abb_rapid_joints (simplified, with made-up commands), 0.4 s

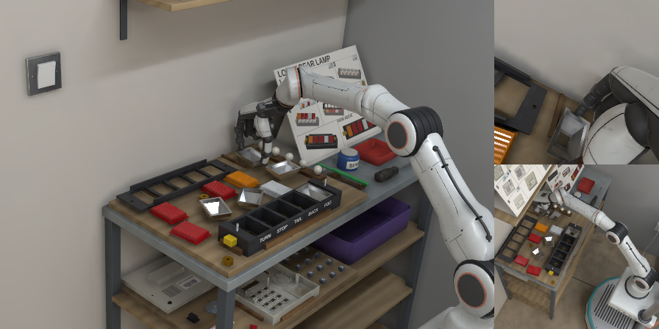R joints 10 44 55 -8 49 -21, 879 -105 60, 2 0 -100, 100 -8 2, 54, tips 21 14 177, 21 116 178, 9 62 98, -14 58 87, -30 57 79. Torso joints 384. Camera -462 1258 969, 63 -63 -45, -68 -73 7
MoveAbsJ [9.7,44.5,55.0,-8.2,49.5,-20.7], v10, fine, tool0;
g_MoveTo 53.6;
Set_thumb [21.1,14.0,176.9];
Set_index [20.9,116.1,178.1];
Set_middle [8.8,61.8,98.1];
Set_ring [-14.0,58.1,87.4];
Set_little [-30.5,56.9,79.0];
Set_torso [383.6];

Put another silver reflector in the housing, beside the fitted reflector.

MoveAbsJ [9.7,43.4,53.7,-9.2,52.3,-21.2], v60, fine, tool0;
g_MoveTo 38.8;
Set_thumb [21.2,17.9,176.9];
Set_index [21.1,112.9,177.9];
Set_middle [8.8,61.8,96.8];
Set_ring [-14.1,58.4,87.0];
Set_little [-30.1,57.1,77.9];
